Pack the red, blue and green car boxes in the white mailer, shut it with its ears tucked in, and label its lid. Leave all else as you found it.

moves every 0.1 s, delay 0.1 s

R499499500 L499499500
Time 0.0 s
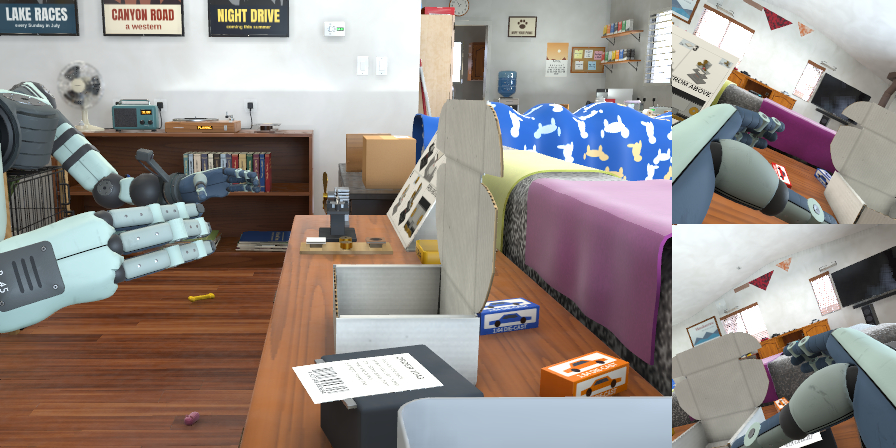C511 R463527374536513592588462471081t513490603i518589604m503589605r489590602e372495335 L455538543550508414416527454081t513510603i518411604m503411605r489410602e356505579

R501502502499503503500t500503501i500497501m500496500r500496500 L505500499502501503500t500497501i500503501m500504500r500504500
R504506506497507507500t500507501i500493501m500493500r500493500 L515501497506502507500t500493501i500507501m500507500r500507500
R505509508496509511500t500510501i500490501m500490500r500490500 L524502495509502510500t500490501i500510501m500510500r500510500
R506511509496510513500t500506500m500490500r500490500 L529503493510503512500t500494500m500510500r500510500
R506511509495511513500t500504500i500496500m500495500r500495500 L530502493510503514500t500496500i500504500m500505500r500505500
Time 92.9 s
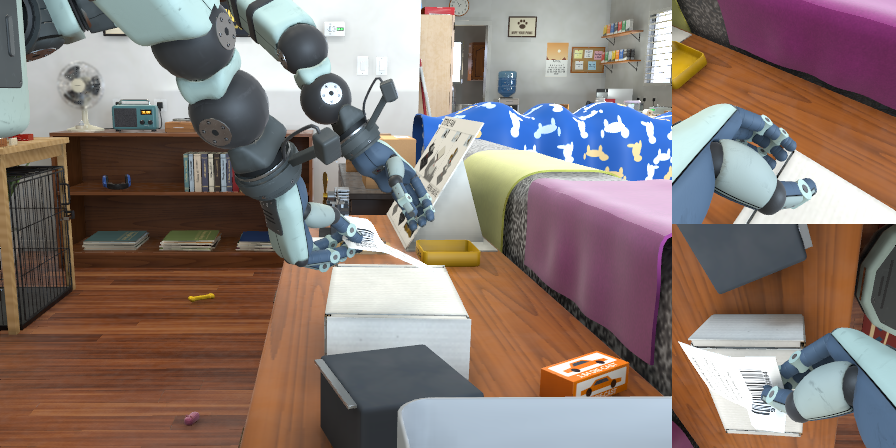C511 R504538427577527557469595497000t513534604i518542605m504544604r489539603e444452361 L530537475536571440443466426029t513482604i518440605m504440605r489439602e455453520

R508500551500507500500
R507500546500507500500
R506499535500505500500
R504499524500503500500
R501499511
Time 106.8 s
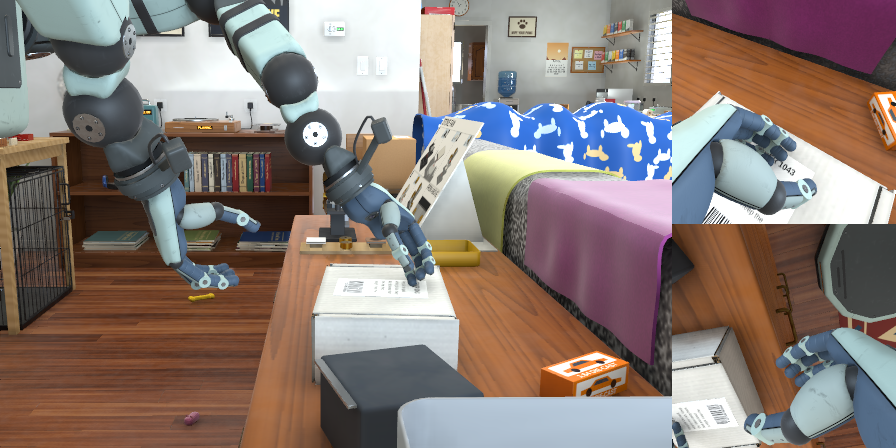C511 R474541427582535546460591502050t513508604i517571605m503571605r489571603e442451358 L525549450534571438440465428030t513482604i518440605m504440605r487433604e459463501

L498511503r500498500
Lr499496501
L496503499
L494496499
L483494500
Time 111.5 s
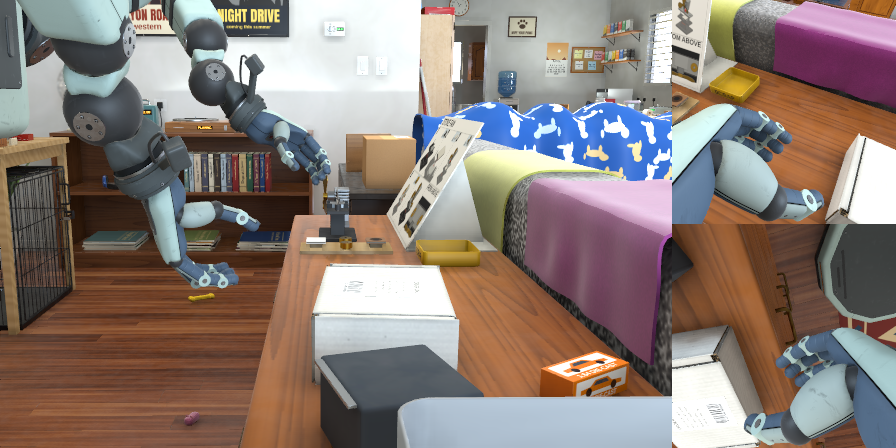C511 R473541427582535546460591502050t513508604i517571605m503571605r489571603e441451357 L492525504544565438430480431050t513492604i518429605m503429605r490429602e426445562

hold
hold
hold
hold
hold
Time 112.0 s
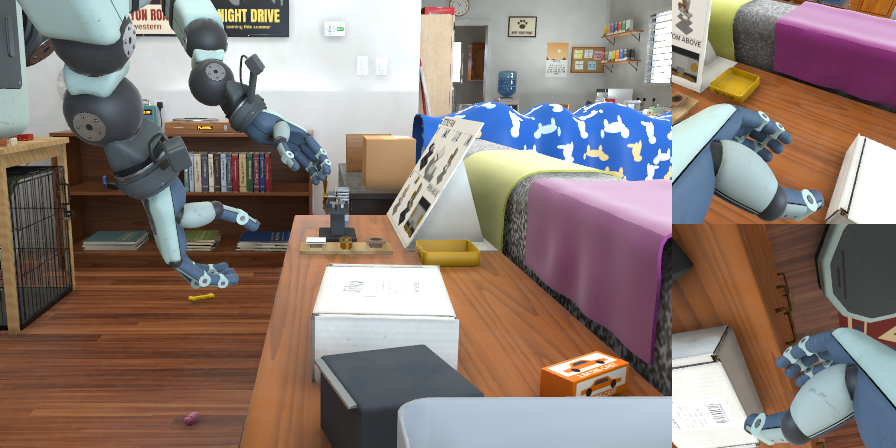C511 R473541427582535546460591502050t513508604i517571605m503571605r489571603e441451357 L492525504544565438431480431050t513492604i518429605m503429605r490429602e426445562

done
